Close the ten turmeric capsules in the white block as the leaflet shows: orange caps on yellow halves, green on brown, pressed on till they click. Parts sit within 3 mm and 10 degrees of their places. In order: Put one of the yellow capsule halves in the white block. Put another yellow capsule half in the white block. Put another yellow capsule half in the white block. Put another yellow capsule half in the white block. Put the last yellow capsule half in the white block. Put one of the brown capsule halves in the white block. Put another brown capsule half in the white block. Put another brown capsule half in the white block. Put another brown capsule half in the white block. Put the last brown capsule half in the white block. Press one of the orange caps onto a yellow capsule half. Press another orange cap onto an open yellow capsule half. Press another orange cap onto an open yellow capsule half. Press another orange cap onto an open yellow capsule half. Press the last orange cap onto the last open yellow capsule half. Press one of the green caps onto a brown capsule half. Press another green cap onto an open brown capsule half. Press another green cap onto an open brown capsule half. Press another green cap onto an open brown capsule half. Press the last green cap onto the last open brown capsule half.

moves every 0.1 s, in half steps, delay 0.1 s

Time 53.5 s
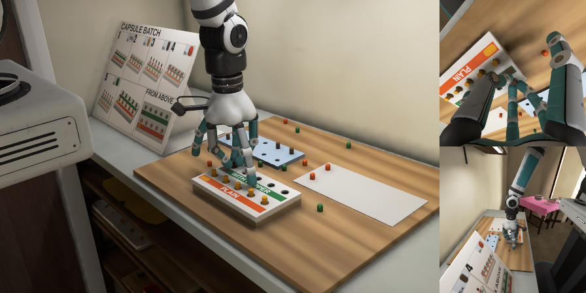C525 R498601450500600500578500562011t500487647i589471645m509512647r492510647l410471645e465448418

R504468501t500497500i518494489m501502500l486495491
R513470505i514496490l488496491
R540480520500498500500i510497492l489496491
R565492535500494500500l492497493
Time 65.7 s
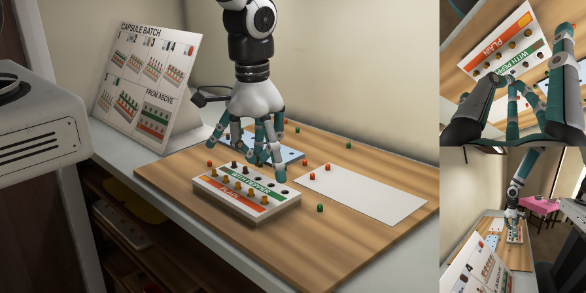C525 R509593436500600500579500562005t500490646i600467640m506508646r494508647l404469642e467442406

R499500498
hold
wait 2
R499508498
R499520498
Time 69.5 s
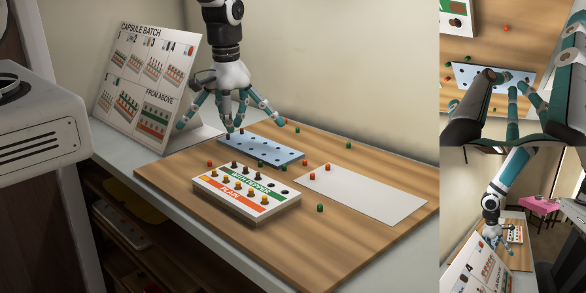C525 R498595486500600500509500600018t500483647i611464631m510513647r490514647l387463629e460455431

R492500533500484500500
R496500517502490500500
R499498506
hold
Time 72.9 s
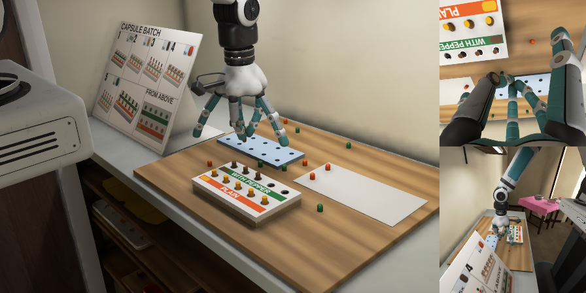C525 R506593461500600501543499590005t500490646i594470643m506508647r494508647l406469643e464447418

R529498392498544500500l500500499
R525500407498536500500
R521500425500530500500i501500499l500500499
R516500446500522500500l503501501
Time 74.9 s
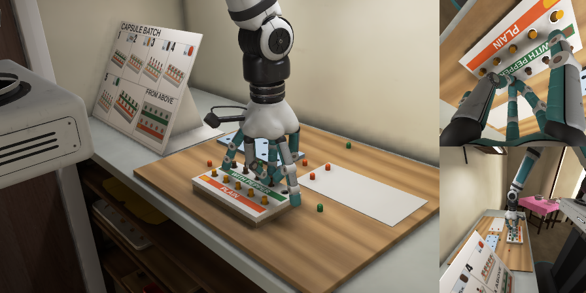C525 R515601429500600500579500562005t500490646i591470645m506508647r494508647l410471644e475448406

hold
hold
R499500498t500506496m496496497r503495497
Rt500502499m499498499r501498499
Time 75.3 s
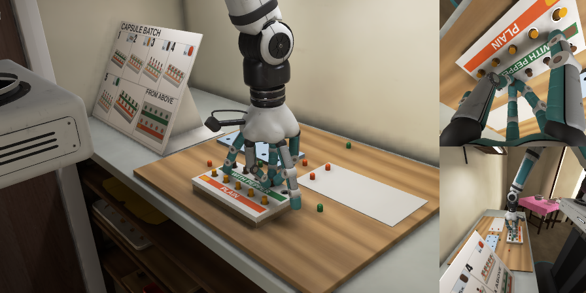C525 R515602429500600500579500562004t500490646i591470645m506508647r494508647l410471644e475448406

R499498498t500499500m501500500r500501500
Rm501501500
R499496498t500499500r500501500
R499494498m501501500r499501500
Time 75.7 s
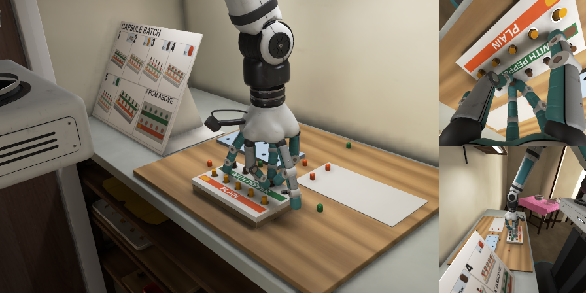C525 R515602429500600500579500562007t500488647i591470645m507508647r493509647l410471644e475448406

R499484498t500497500m502503500r498503500
R498476500t500495500i507498496m503505500r497504500l492498496
R499470504500498500500t500496500i512496492l487496493
R497470514500494500500i513496492m501503500l487496492
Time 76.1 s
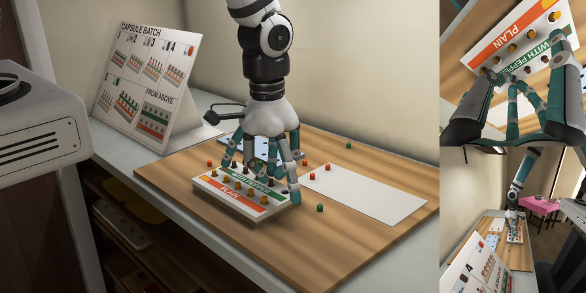C525 R515597430500600500578500562016t500483647i597468642m510512647r491513647l404469641e472445404

R492478548500482500500i512496491l488496491
R487490583500470500500i510497492l489496491
R483498617500460500500i505499496l492497494
R480498637500452500500
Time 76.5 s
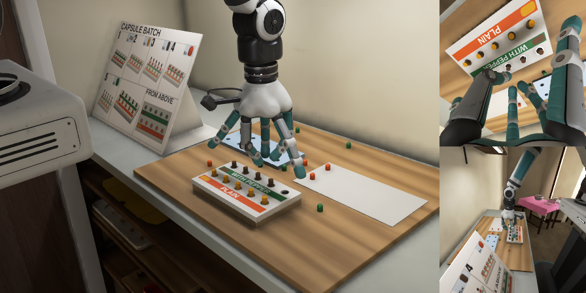C525 R513595443500600500567500574018t500483647i607465635m510514647r490514647l391465632e470445409

R476498645500450500500i504499497l498499498
R477500643502450500500i504499496
R480500637502452500500i503499497l499500499
R482500628502456500500i503499497
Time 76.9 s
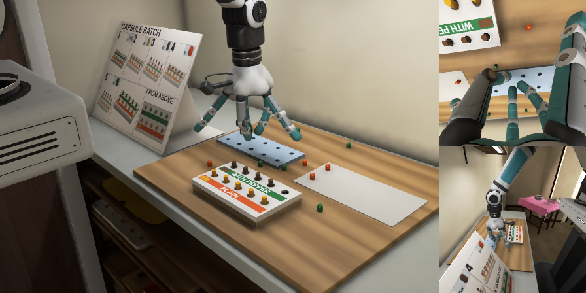C525 R508595478500600499531501595018t500483647i610465632m510514647r490514647l390464632e465455427

R483502607502462500500i504498496l497499498
R486502587502468500500l497499497
R491500562502478500500i502499498
R494500540502486499500
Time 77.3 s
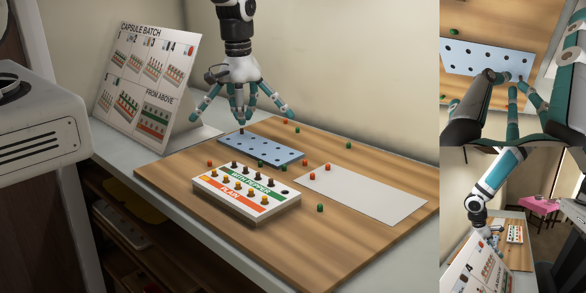C525 R505596497500600499509501600018t500483647i613463629m510514647r490514647l388464630e463462435

R497498522502492499500
R498498508502496500500
hold
hold
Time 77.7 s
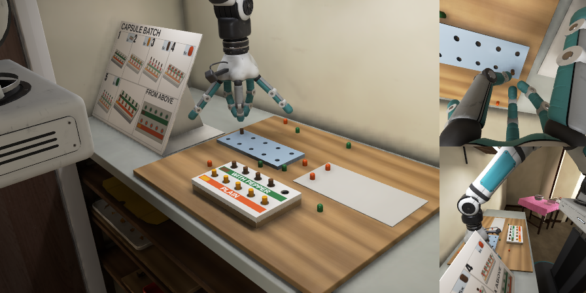C525 R504596502500600500503500600018t500483647i613463629m510514647r490514647l387463629e463465438

hold
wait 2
R499508498
R499520498
R500526498
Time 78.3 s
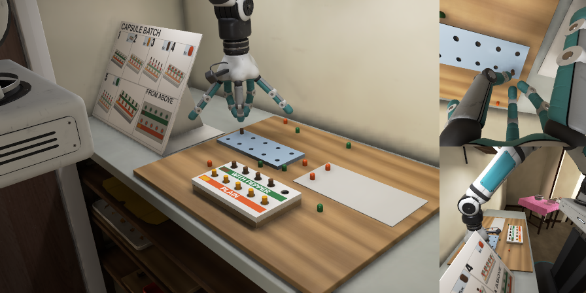C525 R504597502500600500503500600018t500483647i613463629m510514647r490514647l387463629e463467439

R500524498
R500522498
R499520496t500502500m499498500r502498500
R499516496t500506500m497496500r503495500
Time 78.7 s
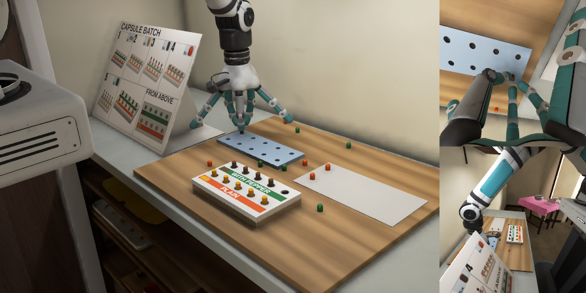C525 R504603502500600500503500600018t500483647i613463629m510514647r490514647l387463629e464469440

R500508498m497496500r504495500
R500504498t500506500m497496500r504495500
Rt500506499m496495499r504495499
Rt500501499r504494501
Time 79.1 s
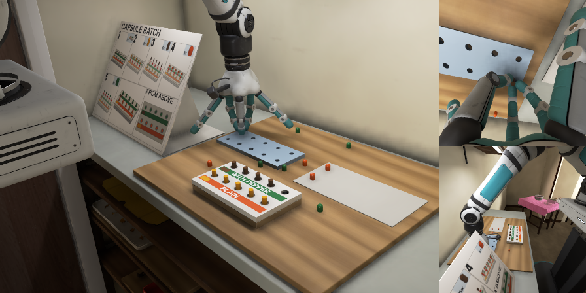C525 R504605502500600500503500600008t500489647i613463629m508510647r493510648l387463629e464471441

Rt500503497m497497497r503496497l501500501
Rt500507496i497501503m496495496r504495495l505501504
Rt500512494i493502506m495494495r505494493l506502505
R499496498t500508496i493503507m497497498r504496496l506502505
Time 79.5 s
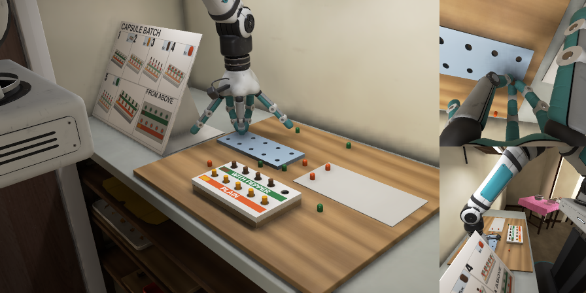C525 R504605502500600500503500600005t500489647i612463630m506508647r494508647l390464631e464471441

R499480498i494502505l506502505
R500464494i494502505m497495497r503494496l506502505
R504452476500506500500i495502504l506502504
R510448453500514500500t500506497l506502504
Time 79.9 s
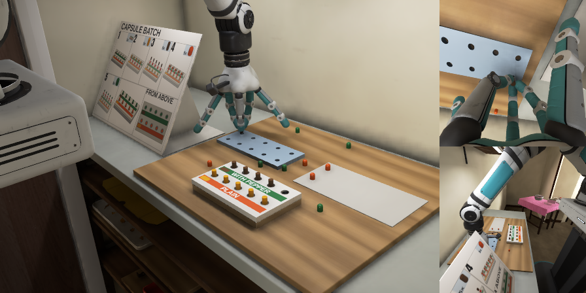C525 R504601501500600500504500600005t500490647i603467638m506509647r494508647l397466637e463466438

R518456414500526500500l506502504
R524468380500536500500i499500501m498495497l507502504
R529482361500542500500l507502504
R528494354500546500500
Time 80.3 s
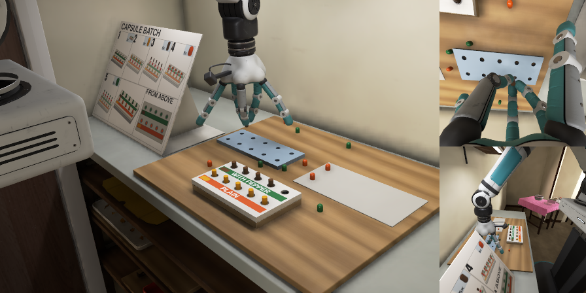C525 R509592481500600500526499597005t500490647i601467639m507509647r494508647l404469642e465453425

R529500353500546502500t500508495m497495497r504494496l505502502
R528500354500546502500t500509495i500500499
R527498360498544500500m496494496r505493495l503501501
R524500370498540500500t500509495
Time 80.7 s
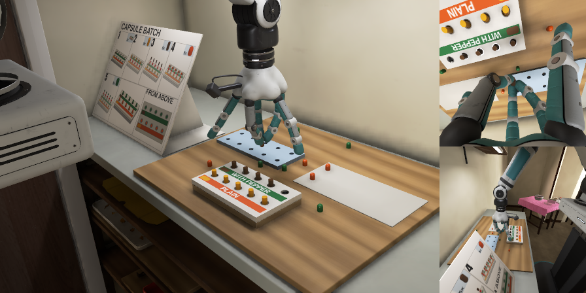C525 R515593449500600501557499582005t500490647i598468641m507509647r494508647l410471644e469446410

R522500388498534500500i502499498
R519500410498528500500
R512500435498520500500
R507500454498512500500
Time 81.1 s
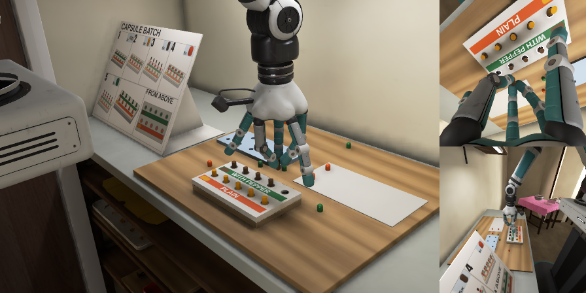C525 R520593427500600501576500565004t500490647i595469643m507509646r494508647l411471645e472444401

R504498474498506500500
R503498488500504500500
hold
hold
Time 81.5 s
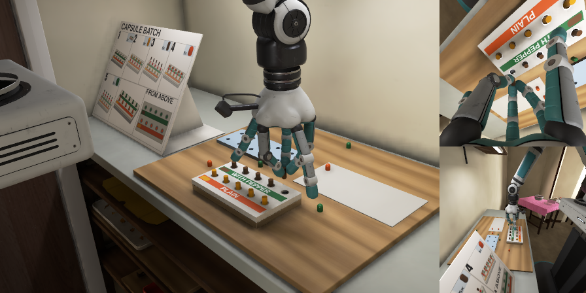C525 R521593422500600501579500562004t500490647i595469643m507509646r494508647l411471645e473443399

hold
hold
hold
R499510498
R499520498
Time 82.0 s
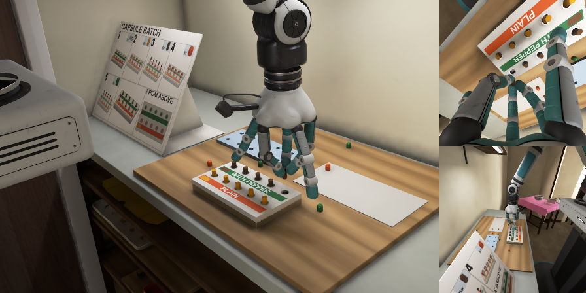C525 R521594422500600500579500562004t500490647i595469643m507509646r494508647l411471645e473444399

R499524498r504493496
R499526498
R499524498
R499522498
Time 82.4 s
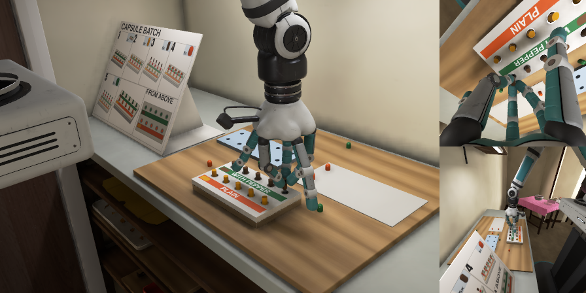C525 R521599422500600500579500562005t500490647i595469643m507509646r494508647l411471645e476447400

R499516498
R498510500
hold
hold
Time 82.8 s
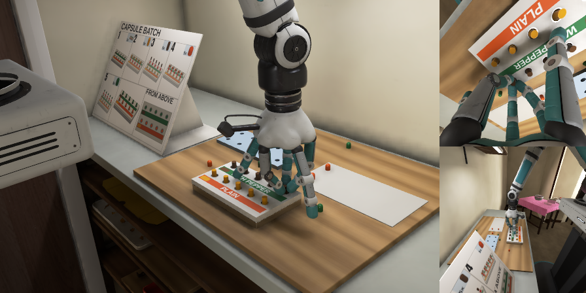C525 R521602422500600500579500562004t500490647i595469643m506509646r494508647l411471645e478449402

R499500498t500507496i504499497m498495497r503495497
R499498498t500502499i501500499m499498499r501498499
Rt500499500i501500500m500501500r499500500
R499496498m500501500r499501500
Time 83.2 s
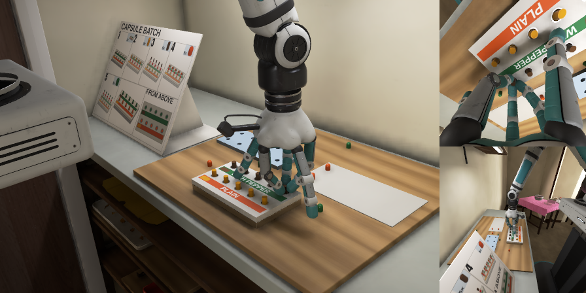C525 R521602422500600500579500562005t500489647i593470644m507509647r494508647l411471645e478449401

Rt500499500
R499494498t500501500r500499500
R498486500t500499500i504499498m501501500r499501500l496499498
R498476500t500495499i505498497m503504499r497504499l493498497
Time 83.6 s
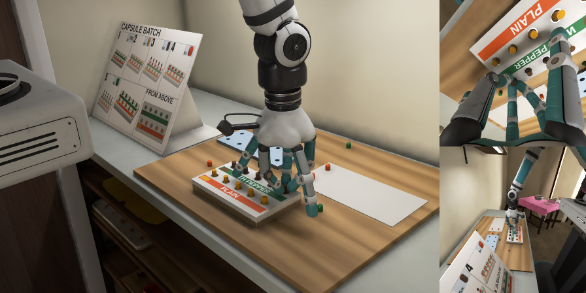C525 R521601422500600500579500562008t500488647i595469643m507510647r492509647l411471645e478448401

R500470500t500493499i509497494m504505500r497506499l488496493
R505470505500498500500i508497494m503504500l487496492
R522482526500492500500t500498500i511496491l488496491
R541496550500486500500l491497493
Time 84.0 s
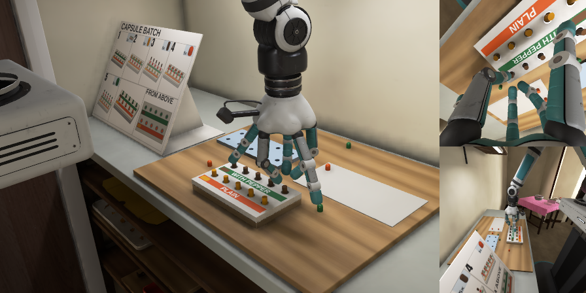C525 R522595424500600500578500563020t500482646i603466638m511514646r490514646l398467637e474445400

R554504565500484500500i507498494l493498495
R555506569500484500500i504499496
R546504557500486500500l496499497
R531502541500488498500i502499498
